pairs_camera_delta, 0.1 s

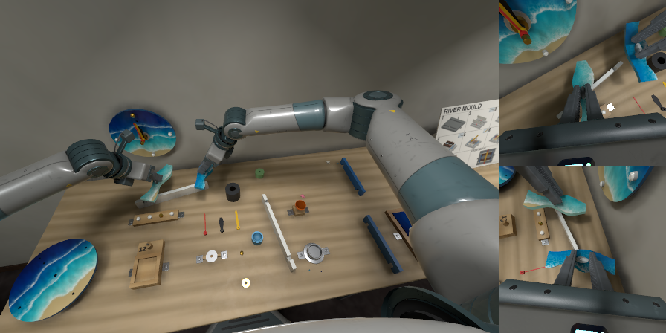R -172 1 732, -52 46 72, 22 -74 64, 28. L -331 38 696, 10 21 97, 98 16 -14, 12. Base. Camera 700, 0 -65 -76

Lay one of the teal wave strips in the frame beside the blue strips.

R: position x=-1 y=+0 z=+0 grip=-28 | L: position x=-1 y=+0 z=+0 rotation rx=+0.0 ry=+0.0 rz=+0.0 grip=-12 | base forward=-1 left=-3 turn_left=+0.0
